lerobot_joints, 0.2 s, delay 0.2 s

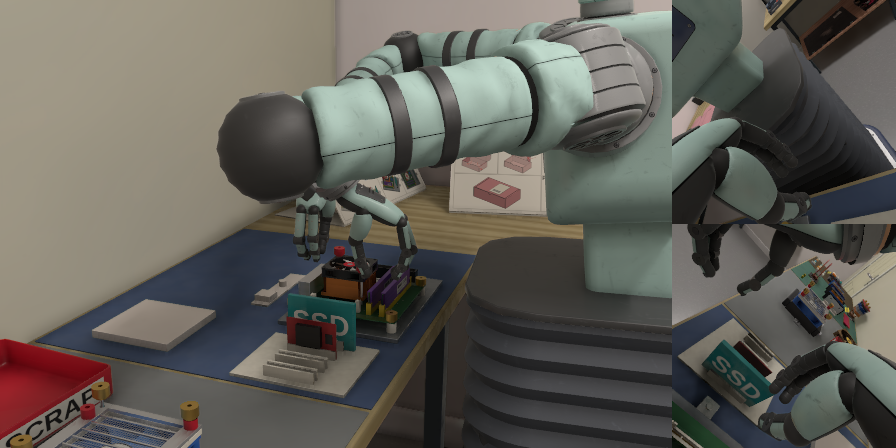R joints 87 43 -86 111 93 -45 17, 400 33 126, -1 0 -100, 13 99 0, 19, tips 13 24 104, 20 55 105, 5 55 105. L joints 74 56 -72 122 146 -96 -57, 285 117 136, 0 -1 -100, 95 32 -1, 25, tips 12 -21 104, 20 -58 105, 6 -58 105. Torso joints 257. Base. Camera 82 979 449, 28 -92 -27, -96 -29 0
{"right_j1.pos": 87.5, "right_j2.pos": 43.1, "right_j3.pos": -85.9, "right_j4.pos": 110.5, "right_j5.pos": 92.8, "right_j6.pos": -45.3, "right_j7.pos": 17.0, "right_grip.pos": 23, "right_thumb_x.pos": 12.9, "right_thumb_y.pos": 23.9, "right_thumb_z.pos": 104.3, "right_index_x.pos": 20.2, "right_index_y.pos": 55.0, "right_index_z.pos": 105.3, "right_middle_x.pos": 5.4, "right_middle_y.pos": 55.5, "right_middle_z.pos": 104.9, "left_j1.pos": 73.8, "left_j2.pos": 55.6, "left_j3.pos": -72.5, "left_j4.pos": 121.6, "left_j5.pos": 145.5, "left_j6.pos": -95.6, "left_j7.pos": -56.8, "left_grip.pos": 31, "left_thumb_x.pos": 12.3, "left_thumb_y.pos": -20.8, "left_thumb_z.pos": 104.1, "left_index_x.pos": 20.3, "left_index_y.pos": -58.1, "left_index_z.pos": 105.3, "left_middle_x.pos": 5.9, "left_middle_y.pos": -58.2, "left_middle_z.pos": 105.2, "t1.pos": 256.9, "forward.pos": 0.0, "left.pos": 0.0, "turn_left.pos": 0.0}

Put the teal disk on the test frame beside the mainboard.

{"right_j1.pos": 86.9, "right_j2.pos": 32.7, "right_j3.pos": -87.0, "right_j4.pos": 106.5, "right_j5.pos": 84.9, "right_j6.pos": -45.3, "right_j7.pos": 24.1, "right_grip.pos": 25, "right_thumb_x.pos": 13.2, "right_thumb_y.pos": 22.8, "right_thumb_z.pos": 104.6, "right_index_x.pos": 20.3, "right_index_y.pos": 55.5, "right_index_z.pos": 105.4, "right_middle_x.pos": 5.4, "right_middle_y.pos": 55.9, "right_middle_z.pos": 105.0, "left_j1.pos": 66.4, "left_j2.pos": 76.6, "left_j3.pos": -68.2, "left_j4.pos": 127.9, "left_j5.pos": 149.2, "left_j6.pos": -94.5, "left_j7.pos": -63.5, "left_grip.pos": 31, "left_thumb_x.pos": 12.3, "left_thumb_y.pos": -20.6, "left_thumb_z.pos": 104.1, "left_index_x.pos": 20.8, "left_index_y.pos": -57.8, "left_index_z.pos": 104.9, "left_middle_x.pos": 5.8, "left_middle_y.pos": -58.3, "left_middle_z.pos": 105.2, "t1.pos": 255.9, "forward.pos": -0.1, "left.pos": 0.0, "turn_left.pos": 0.0}
